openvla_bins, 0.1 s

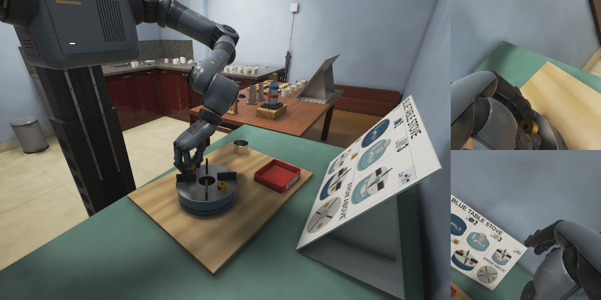R 68 -357 379, 1 88 47, 83 26 -50, 96, tips 17 -13 122, 29 106 124, 6 107 125, -18 107 121. L -96 45 630, 1 88 48, 79 -30 53, 19, tips 17 -28 124, 25 -64 125, 6 -63 125, -13 -40 67. Camera 424, -1 -88 -47

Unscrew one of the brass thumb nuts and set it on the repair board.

128 128 128 128 128 128 255 128 128 128 128 128 128 128 128 128 128 128 128 128 128 128 128 119 123 5 129 123 126 128 131 128 128 130 127 128 128 127
